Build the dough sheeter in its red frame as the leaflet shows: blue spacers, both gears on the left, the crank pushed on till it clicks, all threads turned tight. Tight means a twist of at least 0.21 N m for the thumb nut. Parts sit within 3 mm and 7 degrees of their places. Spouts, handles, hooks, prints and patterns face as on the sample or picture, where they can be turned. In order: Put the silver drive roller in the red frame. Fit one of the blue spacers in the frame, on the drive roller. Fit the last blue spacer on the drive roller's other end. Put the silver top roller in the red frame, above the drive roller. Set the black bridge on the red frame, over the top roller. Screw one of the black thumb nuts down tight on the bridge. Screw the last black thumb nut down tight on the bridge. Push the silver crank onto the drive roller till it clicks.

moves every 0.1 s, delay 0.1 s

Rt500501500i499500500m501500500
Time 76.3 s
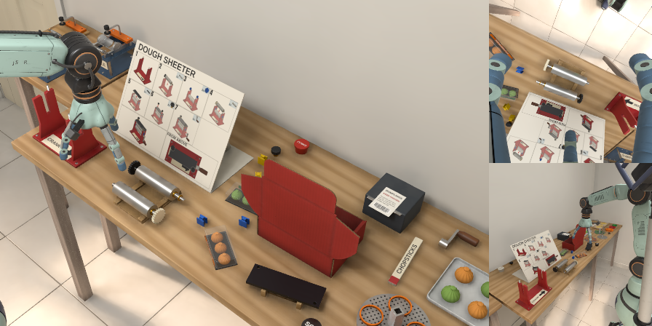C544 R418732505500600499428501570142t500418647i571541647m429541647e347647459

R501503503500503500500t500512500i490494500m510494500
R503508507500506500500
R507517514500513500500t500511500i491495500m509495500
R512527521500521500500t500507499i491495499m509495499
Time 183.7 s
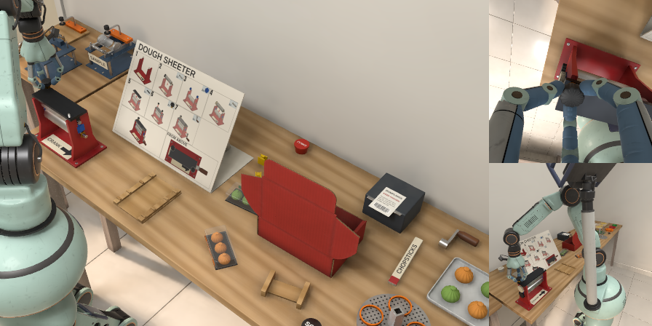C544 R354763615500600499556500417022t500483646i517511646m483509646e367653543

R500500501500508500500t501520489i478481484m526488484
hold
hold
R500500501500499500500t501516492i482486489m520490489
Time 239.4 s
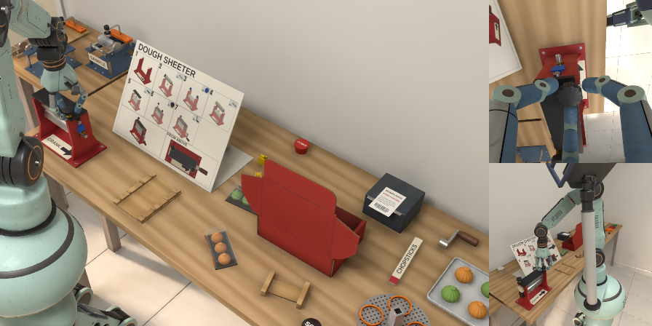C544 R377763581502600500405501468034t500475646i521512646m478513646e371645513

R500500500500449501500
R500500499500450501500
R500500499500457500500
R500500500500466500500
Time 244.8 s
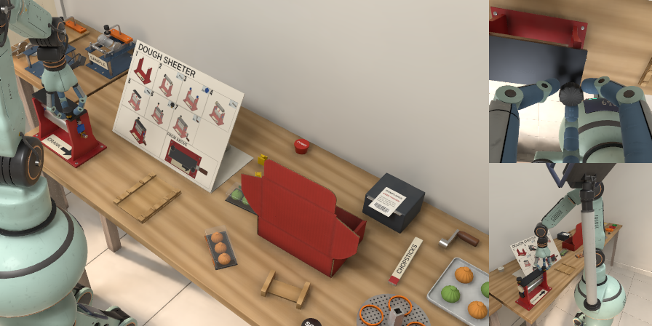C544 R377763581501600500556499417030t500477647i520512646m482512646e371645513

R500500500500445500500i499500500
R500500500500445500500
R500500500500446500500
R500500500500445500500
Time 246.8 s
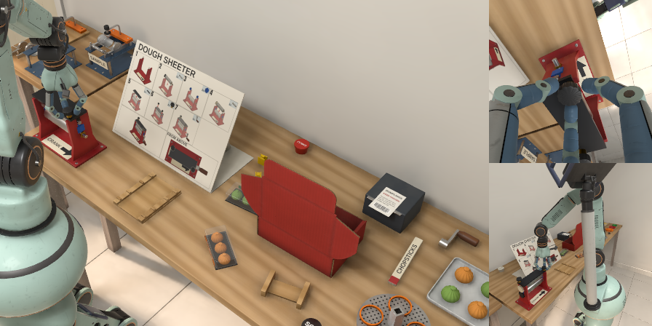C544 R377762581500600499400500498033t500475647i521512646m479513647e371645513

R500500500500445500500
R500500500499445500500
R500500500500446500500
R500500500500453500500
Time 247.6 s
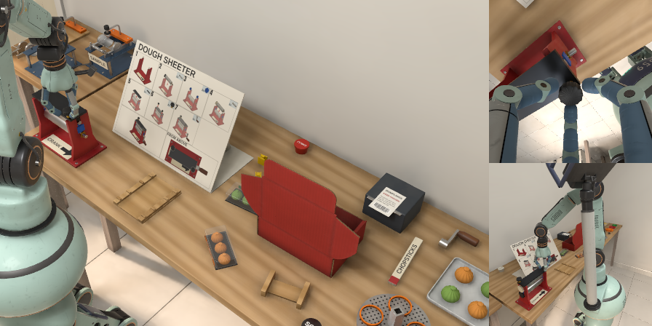C544 R377762581501600499474500403033t500475647i521512646m479513647e371645513

hold
Rt500505500i497498501m504497500
R500500500500501500500
R500500500500503500500t500505500i496498500m504497500
R500500500500507500500t500500499i495497500m505497500
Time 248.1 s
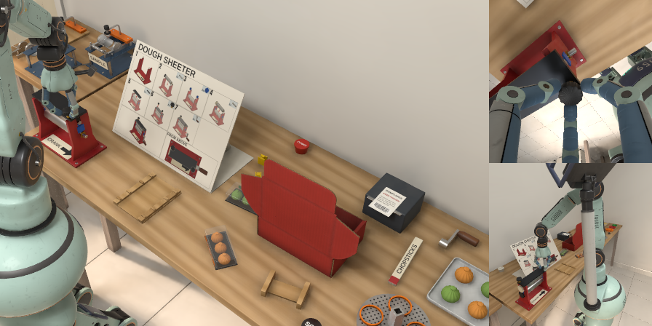C544 R377762581501600499473500404027t500479647i519511647m481511647e371645513

R500500500500517500500i499499500m502499500
R500500500500528500500t500509496i489494495m510494495
R500500500500540500500t500518493i479489488m519489488
R500500500500549500500t500524489i472486482m526484482
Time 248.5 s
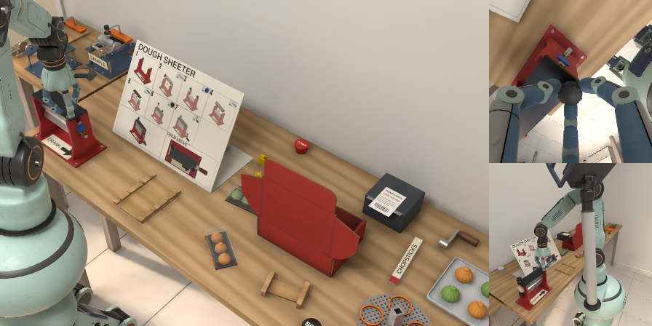C544 R377762581501600499444500417025t500479646i518509647m483510647e371645513

R500500500501553500500t500522489
R500500500501555500500
R499500499500555500500
R499500500500554500500i474485483
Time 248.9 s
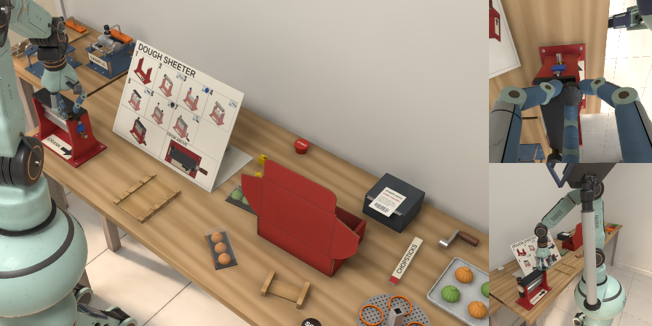C544 R377763581501600500401501483023t500481646i517510646m484510646e371645513

R499500500500554500500
R499500500500554500500
R500500500500555501500
R500500500501554500500
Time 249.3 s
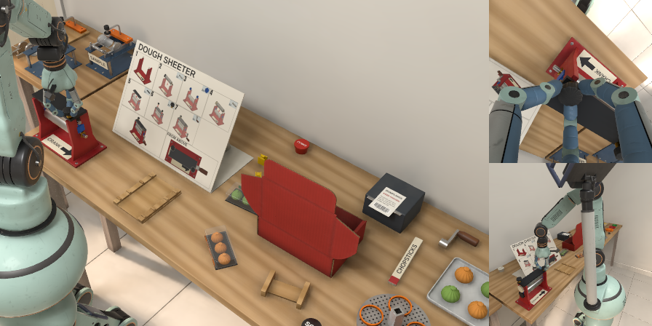C544 R377763581501600499420501560022t500481646i517510646m483509646e371645513

R499500500501554500500
R499500500500554500500
R499500500500555501500
R499500500501555500500
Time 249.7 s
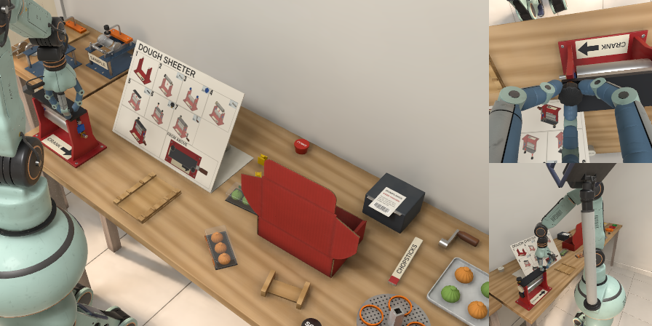C544 R377763581501600499489501599022t500481646i516510646m483510646e371645513

R499500500501554500500
R499500500500554500500
R500500500500553500500
R500500500501554500500
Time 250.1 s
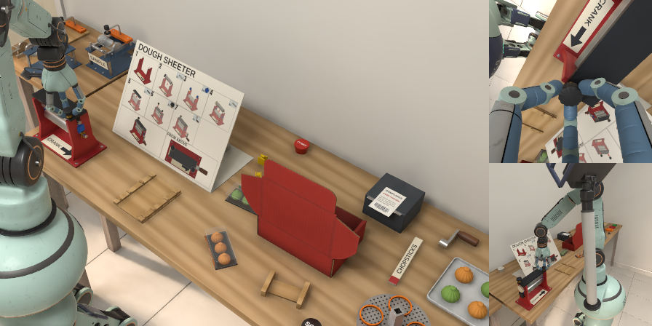C544 R377763581501600499565500576022t500481646i516510646m483510646e371645513

R499500500501554500500
R499500500501555500500
R500500500500554500500
R500500500500553500500
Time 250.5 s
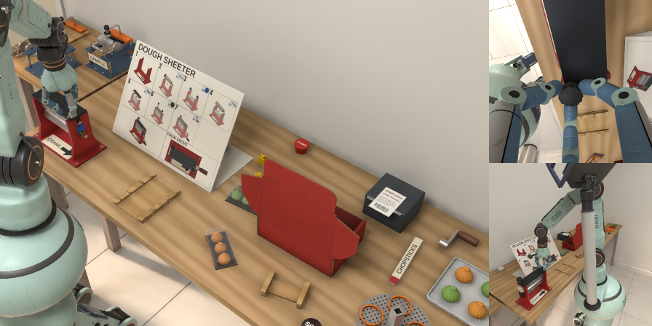C544 R377763581501600500600499504022t500481646i517510646m483510646e371645513

R500500500500554500500t500520490m525483482
R500500500501555500500
R499500500501554500500
R499500500500552500500
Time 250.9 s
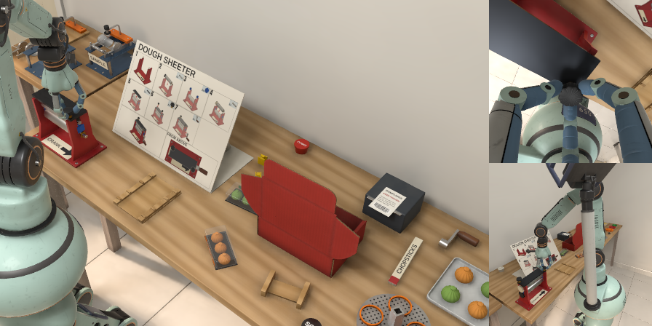C544 R377763581501600500572499431022t500481646i516510646m483509646e371645513

R499500500500547500500
R499500500500536500500
R500500500500520500500
hold
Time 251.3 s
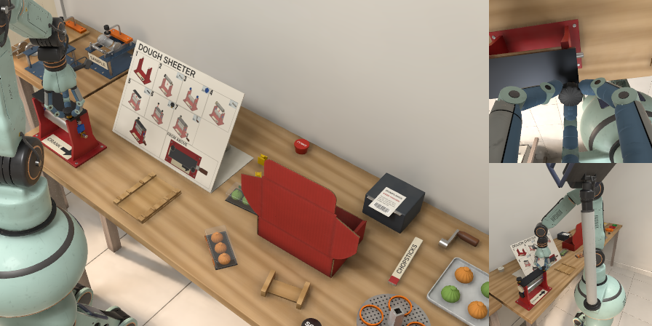C544 R377763581501600500518499402022t500481646i517510646m483509646e371645513

R499500500500501499500
hold
hold
Rt500515493i481488488m520487488
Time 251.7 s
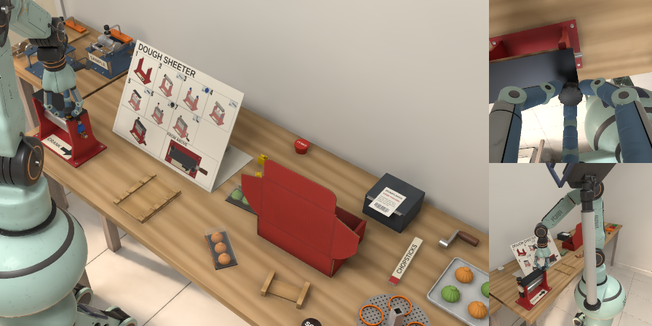C544 R377763581501600500516499401022t500481646i517510646m483509646e371645513

R500500500500497500500t500505498i493496497m507495497
R500500500500489500500t500499500i501500500m499500500
R500500500499478500500t500497500i503501500m498502500
R500500500499464500500t500496500i503501500m497502500
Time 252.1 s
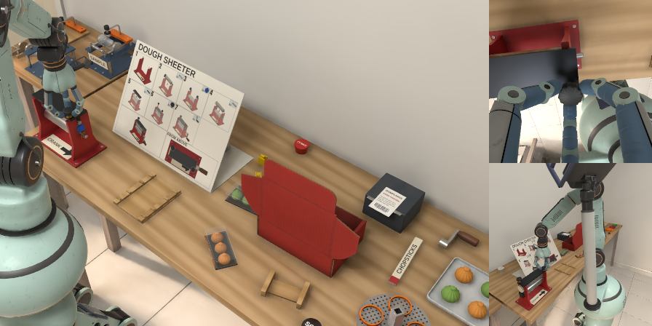C544 R377763581501600500527499404026t500479646i518511647m482509647e371645513

R500500500500454500500
R500500500500449500500t500499500
R500500500499449500500i502501500m499501500
R500500500499449500500t500499500m499501500
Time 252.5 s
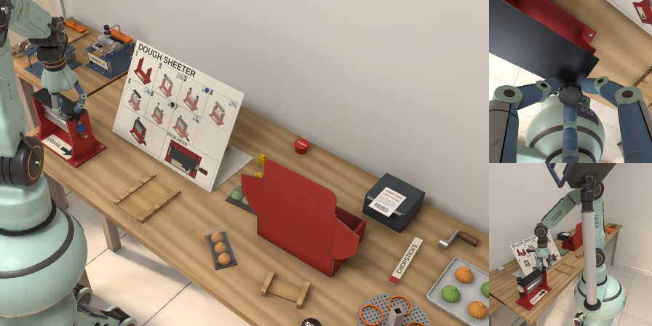C544 R377763581501600499582499443031t500476646i520512647m479511647e371645513

R500500500500449500500
R500500500500449500500
R500500499500449500500
R500500500499448500500
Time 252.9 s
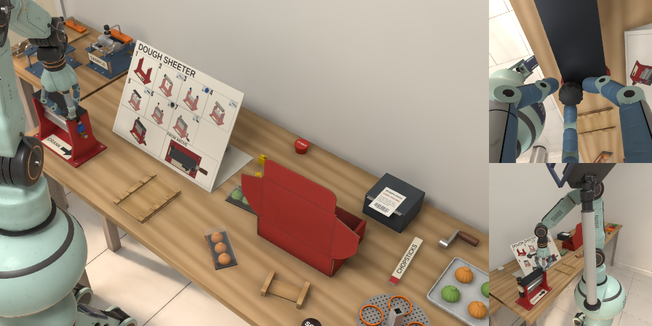C544 R377763581501600500599499516034t500475646i522513647m479512647e371645513

R500500500499448500500
R500500500500449500500
R500500500500449500500
R500500500500449499500
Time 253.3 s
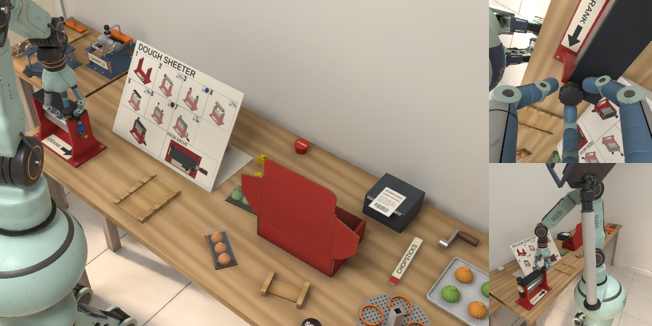C544 R377763581501600500559499581034t500475646i522513647m479512647e371645513

R500500500500448499500
R500500500499449500500
R501500500499448500500
R501500500499449500500
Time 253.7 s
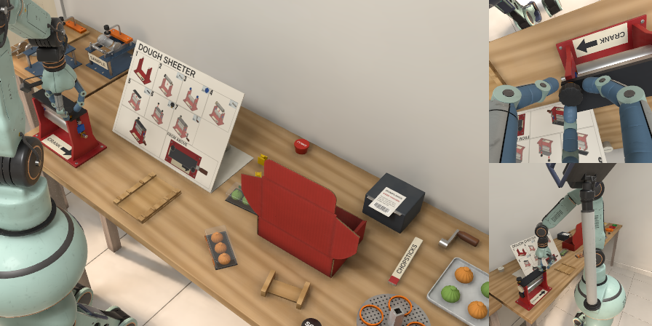C544 R377763581501600500485500599034t500475646i522513647m479512647e371645513

R500500500500450500500
R500500500500448500500
R500500500500449499500
R500500500499449499500
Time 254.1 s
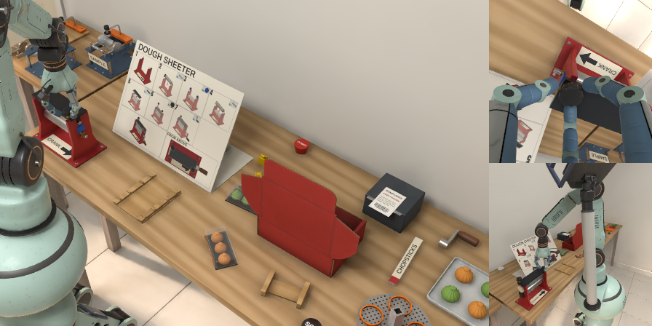C544 R377763580501600500420500560034t500475646i522513647m479512647e371645512

R500500500499449500500
R500500500499448500500
R500500500500448500500
R500500500500448500500
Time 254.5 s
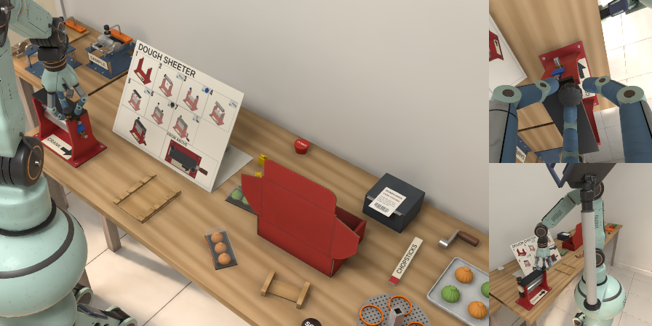C544 R377763581501600500401501488034t500475646i522513647m479512647e371645513

R500500499500449500500
R500500500500449500500
R500500500500451499500
R500500500500456499500
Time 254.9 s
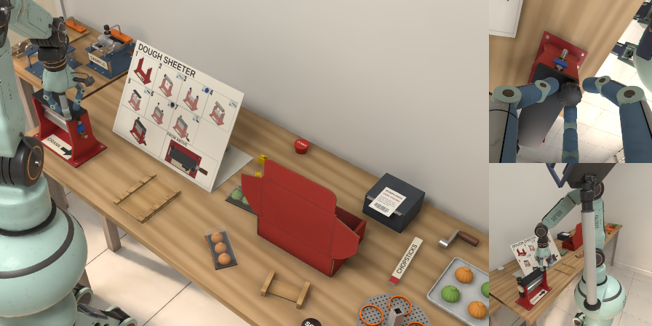C544 R377763580500600500438500422034t500475646i522513647m479512647e371645513

R500500500499466500500
R500500500499480500500
hold
hold
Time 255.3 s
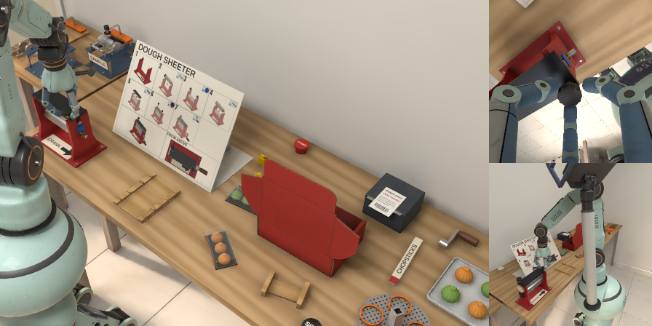C544 R377763580501600499475499403034t500475646i522513647m479512647e371645513

Rt500504500i495497500m505497500
hold
R500500500500503500500t500504500
R500500500500507500500t500499500i495497499m501500499
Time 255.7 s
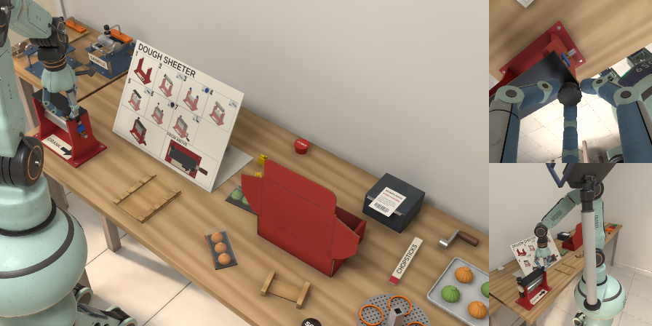C544 R377763580501600499474499403027t500478647i518511647m482510647e371645513

R500500500501517500500t500501500i498499499m503499499
R500501500501528500500t500509496i488494494m512492494
R500500500500541500500t500516493i481490489m519487489
R500500500500549500500t500516493i481490489m519486489
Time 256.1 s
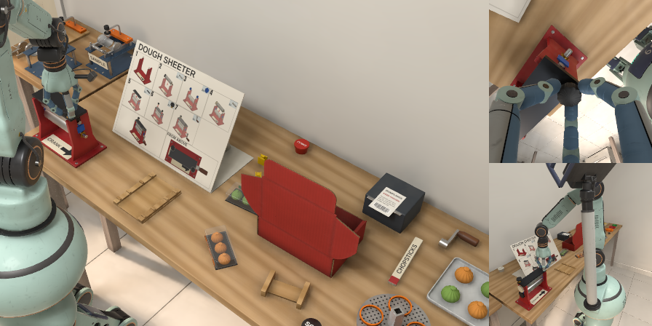C544 R377763580501600500444500417024t500479646i517509646m483511647e371645513

R500500500500552500500t500516493i480490489m520486488
R500500500500554500500t500517492i478489487m522485486
R501500500500554500500t500520490i476488485m525483483
R501500500500554500500i475487484m526482482
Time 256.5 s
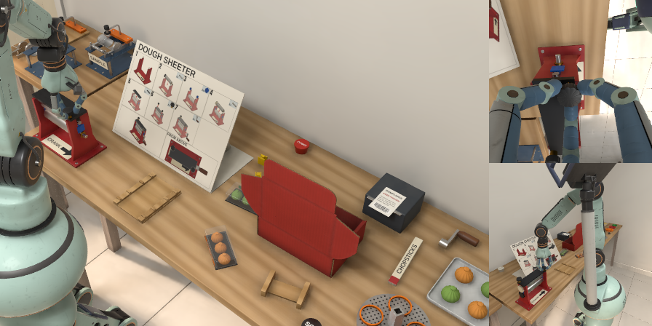C544 R377763580501600499402501482023t500480646i516509646m483511646e371645513

R501500500500554500500
R501500500500554499500
R501500500500555499500
R501500500500554500500
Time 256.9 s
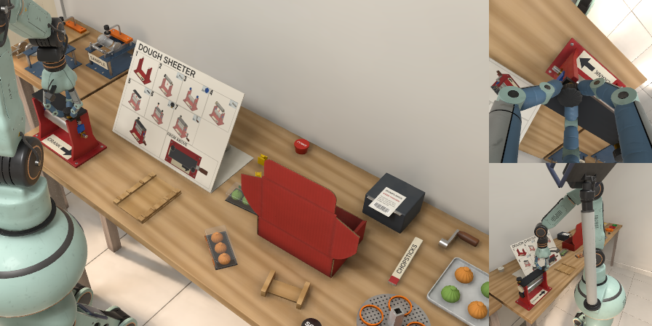C544 R377763580502600499419502559023t500480646i516509646m483511646e371645513

R501500499500555500500
R501500499500555500500
R501500499500554500500
R501500499500554500500
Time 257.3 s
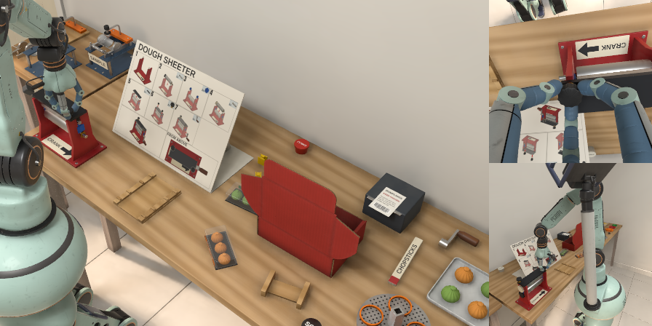C544 R377763581501600499489501599023t500480646i516509646m483511646e371645514

R501500499500554500500i474487484m525481482
R501500498500554500500
R501500498500555500500
R501500498500554500500
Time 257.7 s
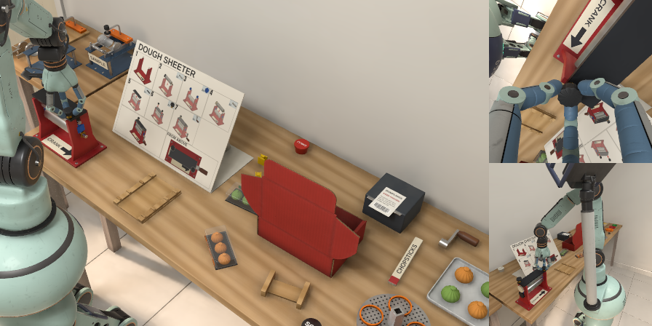C544 R377763581500600499564501577023t500480646i516510646m483510646e371645514

R501500498500554500500
R501500498500554500500
R500500498500555499500
R500500498500554499500
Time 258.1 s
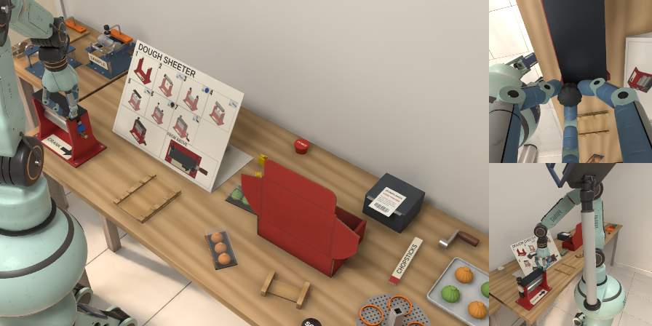C544 R377763581500600499600500505023t500480646i516509646m483510646e371645514

R500500498500554500500
R500500498500554500500
R500500498500554500500
R499500498500553500500
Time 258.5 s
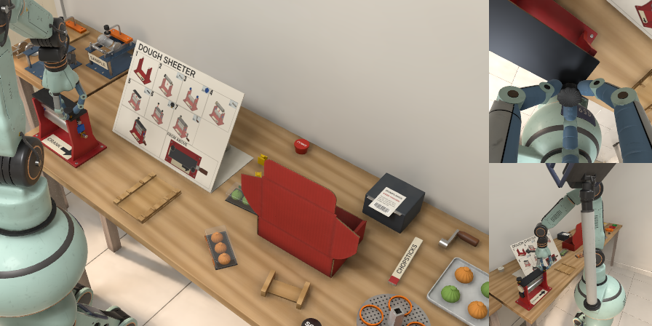C544 R377763581501600499572499431022t500480646i515509646m483509646e371645513

R499500499500546500500
R499500499500537500500
R499500499500521500500
R499500499500507500500
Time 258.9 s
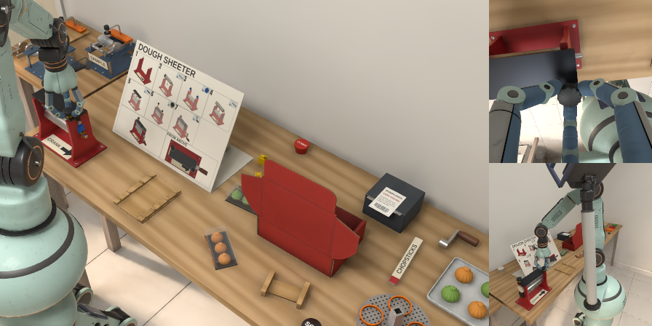C544 R377763580500600500518500402022t500480646i515509646m483509646e371645513

hold
hold
Rt500511495i487493493m514490492
R499500500500497500500t500501500i499500500m501500500
R499500500500488500500t500498500i502501500m498501500
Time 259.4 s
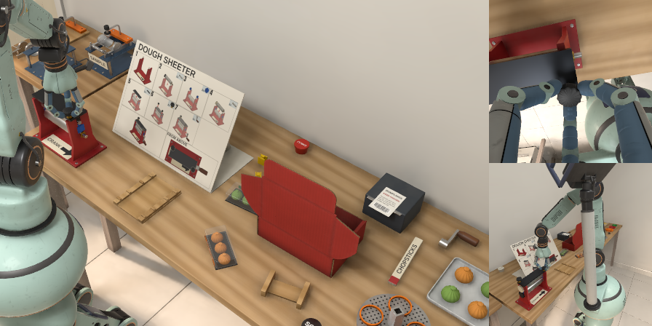C544 R377763580500600500515500401023t500480646i515509646m483509646e371645513

R499500500500477500500t500496500i503502500m497502500
R499500500500463499500
R500500500500452499500
R500500500500448500500t500501500
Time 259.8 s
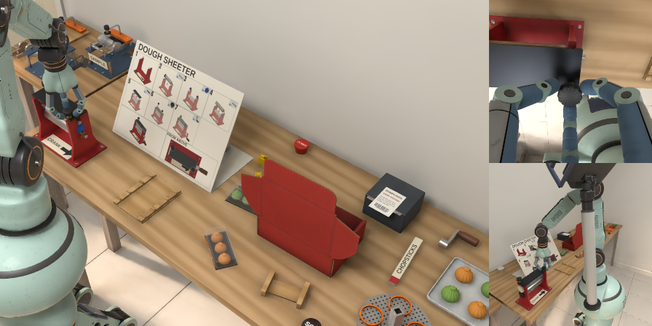C544 R377763580501600500547499412030t500476646i518512646m480511647e371645513

R500500500500447500500
R500500500500447500500t500501500i502500500m499501500
R500500500500448500500
R500500500500447500500
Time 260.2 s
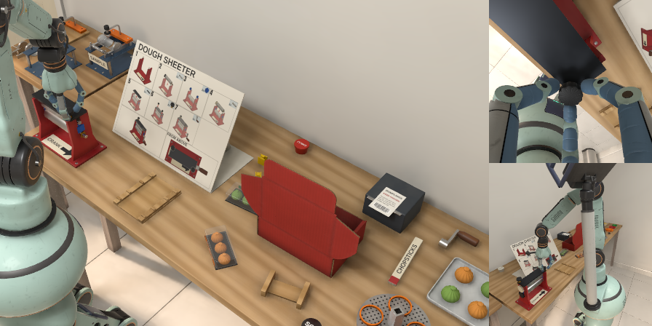C544 R377763580501600500596499472031t500477646i519512646m479512647e371645513

R500500500500447500500t500499500
R500500500500447500500i501500500
R500500500500447500500
R500500500500447499500
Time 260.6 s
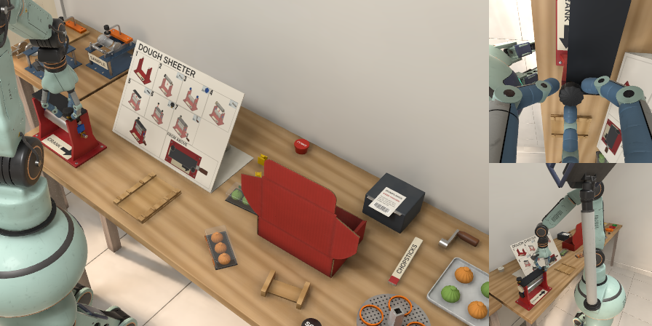C544 R377763580500600500587500549032t500476646i521512646m478512647e371645513

R500500501500447499500t500499500
R500500501500446500500
R500500500500447500500
R500500500500448500500
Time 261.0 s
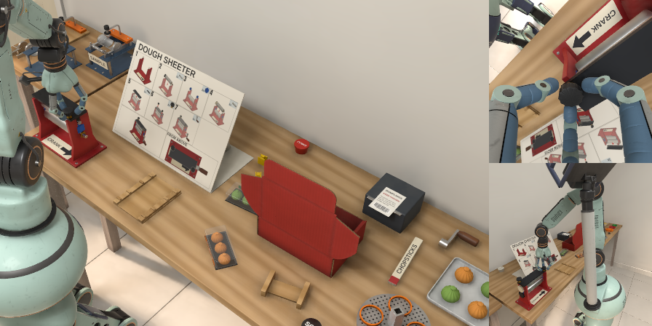C544 R377763581500600500525500597033t500475646i521512646m478512647e371645513

R500500500500447500500
R500500500500446500500
R500500500500446499500
R500500500500447499500
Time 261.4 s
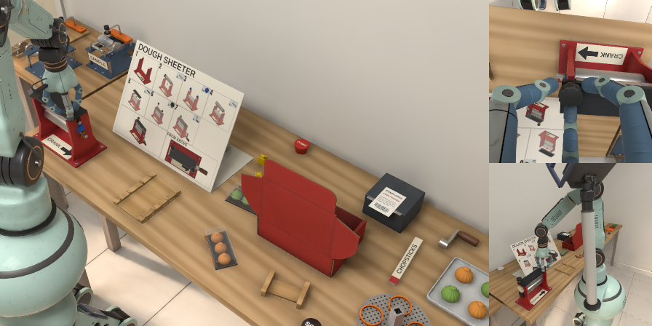C544 R377763581500600500448500585034t500475646i521512646m478512647e371645513

R500500500500447500500
R500500500500448500500
R500500500500448500500
R499500500500447499500
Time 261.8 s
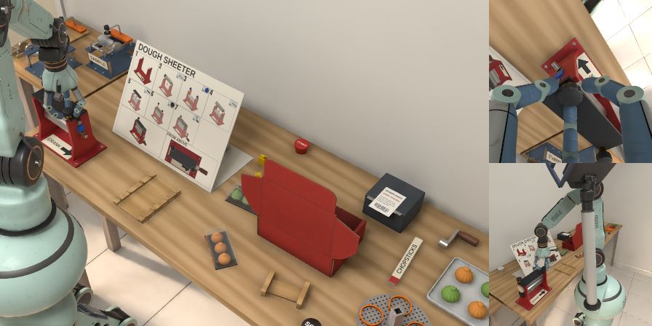C544 R377763581500600500403500522034t500475646i521512646m478512647e371645513

R500500500500447499500
R500500500500447500500
R500500500500448500500
R500500500500455500500
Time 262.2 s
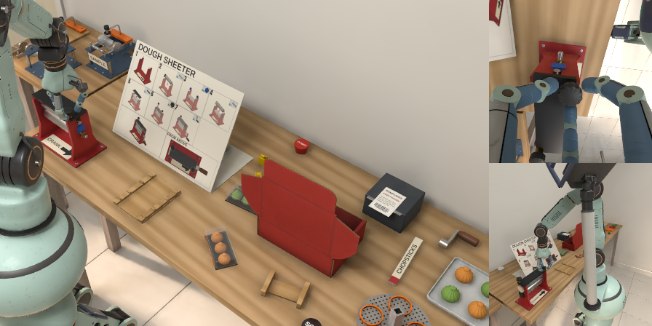C544 R377763581500600499416500446034t500475646i521512646m478512647e371645514

R500500500500464500500
R500500500500479500500
hold
hold
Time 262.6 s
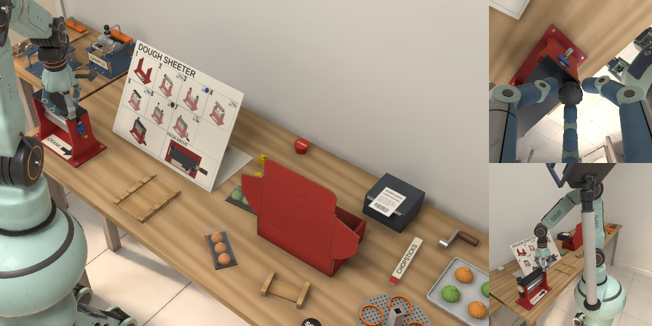C544 R377763581500600499455499411034t500475646i521512646m478512647e371645514

hold
Rt500504500i496498500m505498500
R500500500500501500500
R500500500500503500500m505497500
R500500500500507500500t500504500i500501500m505497500
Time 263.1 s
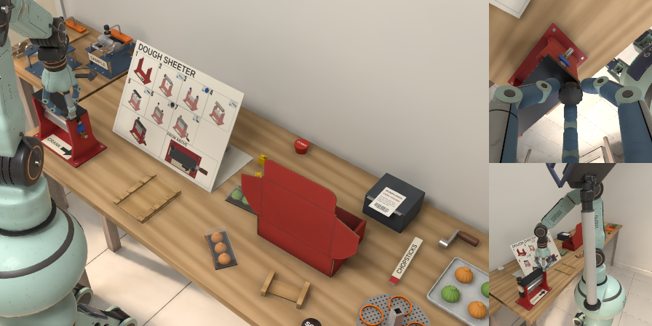C544 R377763581500600499455499411028t500478646i519511646m481511647e371645514

R500500500500517500500t500503499i495497498m505497498
R500501500500528500500t500511496i485492493m514491492
R500501499500538500500t500515493i480488489m519488488
R501500499500545500500i481489489m517488489
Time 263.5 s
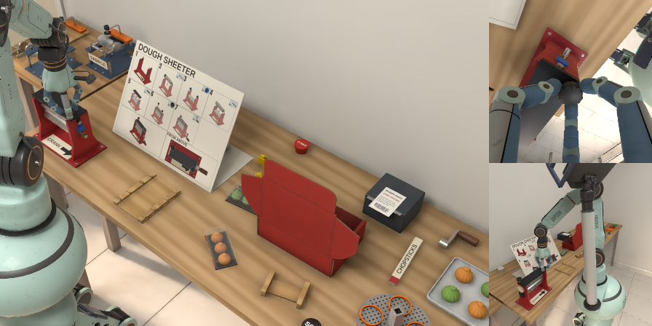C544 R377763581500600499434500424025t500479646i518510646m484511647e371645514

R501500500499548500500t500515492i481490489m518488488
R501500500499549500500t500517491i479489487m521486486
R501500499500549500500t500519490i476487485m523485484
R500499499500548500500t500519490i475486484m524484483
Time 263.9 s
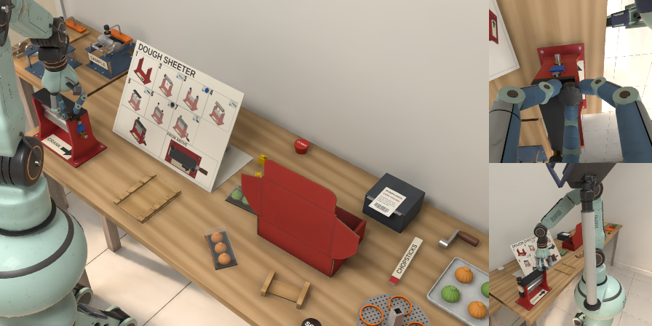C544 R377763581500600499401500485023t500480646i517510646m484510646e371645514

R500499499499548500500
R500499499499549500500
R500499499500549500500
R500499499500549500500
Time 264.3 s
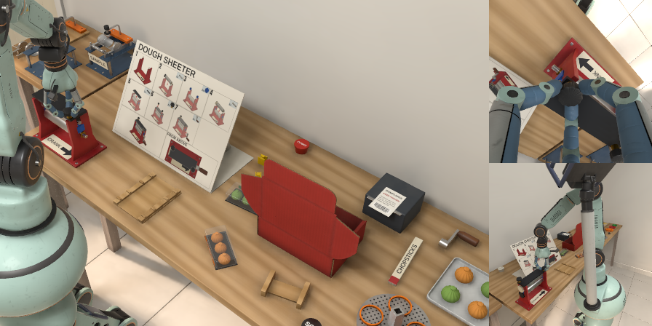C544 R377763581500600499416501555023t500480646i517510646m484510646e371645514

R500499499500549500500
R500499499499548500500
R500499499499548500500
R500499499500547500500
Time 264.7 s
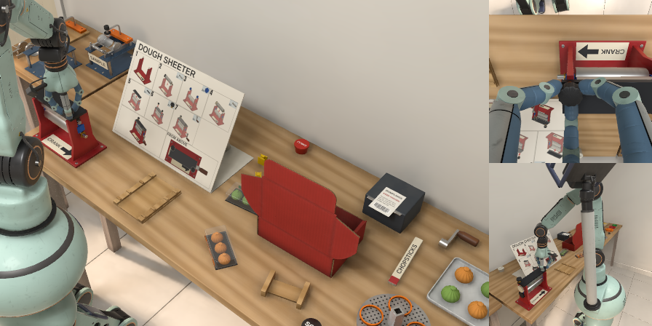C544 R377763581500600499475501597023t500480646i517510646m484510646e371645514

R499499499500541500500
R499499499500533500500m523483483
R499499499500519500500
hold
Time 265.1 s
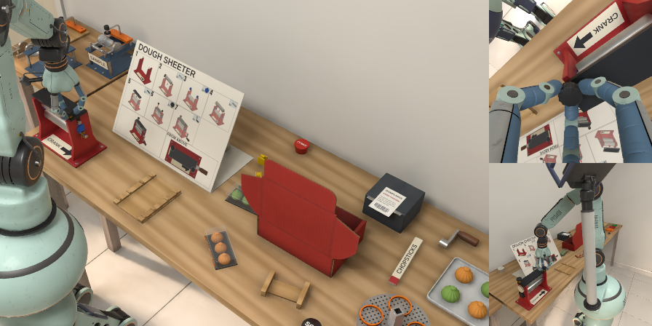C544 R377763581500600499535501594023t500480646i517509646m485510646e371645514

hold
hold
R499499499500514500500
R499499499500530500500
